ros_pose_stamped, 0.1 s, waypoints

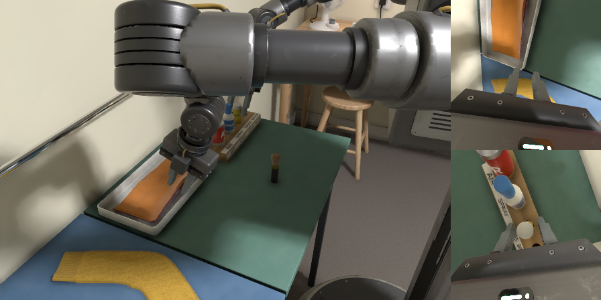R 558 -277 79, 12 42 -90, 96 -28 0, 47. L 531 201 143, 35 -4 -94, -93 10 -35, 26. Base. Camera 198 786 685, 29 -77 -56, -94 -34 -1
right_pose: {position: {x: 0.5581, y: -0.2767, z: 0.0793}, orientation: {x: -0.780, y: -0.584, z: -0.178, w: 0.134}}
right_gripper: {position: 0.0466}
left_pose: {position: {x: 0.5306, y: 0.2009, z: 0.1433}, orientation: {x: -0.657, y: 0.732, z: -0.133, w: 0.119}}
left_gripper: {position: 0.0263}
base: {forward: 0.0000, left: 0.0000, turn_left: 0.000}

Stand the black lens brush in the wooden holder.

right_pose: {position: {x: 0.5492, y: -0.2853, z: 0.1156}, orientation: {x: -0.780, y: -0.586, z: -0.178, w: 0.130}}
left_pose: {position: {x: 0.5308, y: 0.2006, z: 0.1429}, orientation: {x: -0.658, y: 0.732, z: -0.131, w: 0.119}}
base: {forward: -0.0004, left: 0.0000, turn_left: 0.000}
